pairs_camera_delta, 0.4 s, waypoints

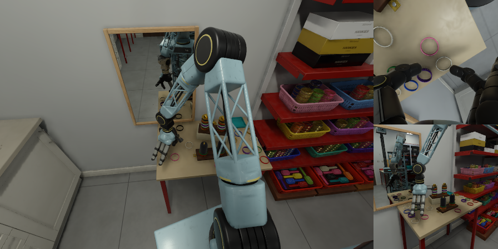R -109 155 1044, 0 72 69, -57 57 -59, 57, tips 0 -41 165, 30 122 160, 0 39 167, -30 120 161. Base. Camera 955, 0 -71 -71

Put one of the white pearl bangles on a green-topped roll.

position x=-47 y=+44 z=+36 rotation rx=+0.3 ry=-0.2 rz=+0.1 grip=+1 thumb thumb_x=+0 thumb_y=-1 thumb_z=+0 index index_x=+0 index_y=+3 index_z=-3 middle middle_x=+0 middle_y=+0 middle_z=+0 ring ring_x=+0 ring_y=+5 ring_z=-4 | base forward=+0 left=+0 turn_left=+0.0
